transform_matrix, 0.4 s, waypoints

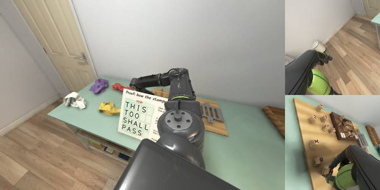R 297 -591 58, -15 12 -98, -64 -77 0, 4, tips 15 32 124, 16 58 126, 7 44 69, -10 40 61, -21 40 55. L 525 267 374, 0 0 -100, -100 0 0, 96, tips 15 12 123, 21 -106 124, 4 -106 125, -13 -107 122, -28 -104 102. Base. Head -60 40. Camera 65 -75 616, 38 -66 -65, -87 -50 0
right matrix: 0.757 -0.636 -0.149 0.297 -0.624 -0.772 0.123 -0.591 -0.194 0.000 -0.981 0.058; gripper: 0.004; thumb: 0.015 0.032 0.124; index: 0.016 0.058 0.126; middle: 0.007 0.044 0.069; ring: -0.010 0.040 0.061; little: -0.021 0.040 0.055
left matrix: -0.001 -1.000 -0.002 0.525 -1.000 0.001 0.000 0.267 0.000 0.002 -1.000 0.374; gripper: 0.096; thumb: 0.015 0.012 0.123; index: 0.021 -0.106 0.124; middle: 0.004 -0.106 0.125; ring: -0.013 -0.107 0.122; little: -0.028 -0.104 0.102
base: 0.000 0.000 0.000
head: -1.052 0.701

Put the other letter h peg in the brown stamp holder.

right matrix: 0.848 -0.503 -0.168 0.258 -0.493 -0.864 0.099 -0.622 -0.195 -0.001 -0.981 0.100; gripper: 0.000; thumb: 0.016 0.044 0.120; index: 0.018 0.046 0.122; middle: 0.007 0.044 0.065; ring: -0.010 0.040 0.059; little: -0.021 0.040 0.053
left matrix: -0.001 -1.000 -0.003 0.525 -1.000 0.001 -0.001 0.267 0.001 0.003 -1.000 0.374
head: -1.050 0.700
